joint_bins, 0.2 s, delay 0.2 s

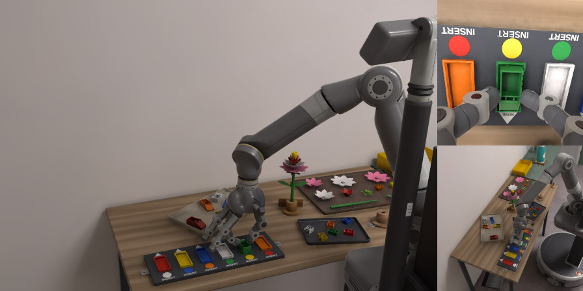R joints -35 19 26 112 -23 56 -50, 321 420 43, -1 6 -100, -16 99 6, 23, tips 0 -24 176, 30 111 168, 0 22 178, -30 111 168. Torso joints 578. Camera -927 744 845, 91 -18 -36, -20 -98 0

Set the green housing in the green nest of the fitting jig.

128 128 128 128 128 128 128 44 128 126 128 128 128 128 128 131 128 128 128 128 128
